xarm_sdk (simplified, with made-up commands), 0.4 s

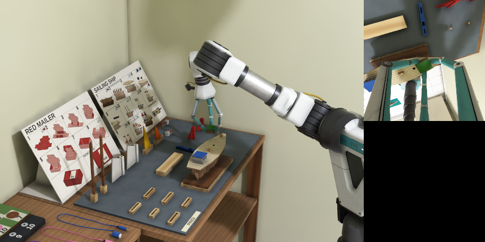R 97 -697 160, -18 4 -98, -96 21 19, 32, tips 0 -23 199, 19 11 199, -19 11 199. Base. Camera 1321 961 1118, -50 -76 -41, -84 54 1
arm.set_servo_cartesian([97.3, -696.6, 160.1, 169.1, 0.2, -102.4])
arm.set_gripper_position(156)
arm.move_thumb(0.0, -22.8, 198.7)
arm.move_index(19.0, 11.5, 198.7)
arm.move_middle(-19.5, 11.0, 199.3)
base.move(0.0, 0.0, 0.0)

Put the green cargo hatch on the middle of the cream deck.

arm.set_servo_cartesian([154.0, -624.0, 149.2, 169.2, 0.7, -116.3])
arm.set_gripper_position(80)
arm.move_thumb(0.0, -16.9, 197.1)
arm.move_index(13.3, 8.1, 196.9)
arm.move_middle(-12.5, 6.0, 197.1)
base.move(0.0, -0.2, 0.0)
